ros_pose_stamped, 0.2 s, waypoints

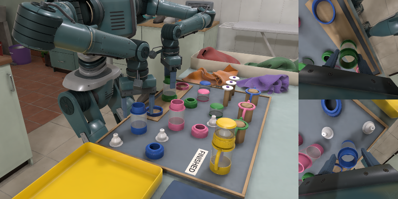R 299 -212 883, -1 0 -100, -71 -70 0, 78. L 291 59 889, 1 0 -100, -70 71 -1, 55. Base. Camera 692 -854 1291, -43 79 -43, 88 48 0
right_pose: {position: {x: 0.2988, y: -0.2120, z: 0.8834}, orientation: {x: 0.923, y: -0.385, z: -0.004, w: 0.001}}
right_gripper: {position: 0.0780}
left_pose: {position: {x: 0.2912, y: 0.0586, z: 0.8893}, orientation: {x: -0.381, y: 0.925, z: -0.002, w: 0.003}}
left_gripper: {position: 0.0548}
base: {forward: 0.0000, left: 0.0000, turn_left: 0.000}

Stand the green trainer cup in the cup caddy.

right_pose: {position: {x: 0.2989, y: -0.2121, z: 0.8833}, orientation: {x: 0.923, y: -0.385, z: -0.004, w: 0.000}}
right_gripper: {position: 0.0500}
left_pose: {position: {x: 0.2913, y: 0.0586, z: 0.8893}, orientation: {x: -0.381, y: 0.925, z: -0.002, w: 0.003}}
left_gripper: {position: 0.0718}
base: {forward: -0.0002, left: -0.0001, turn_left: 0.000}
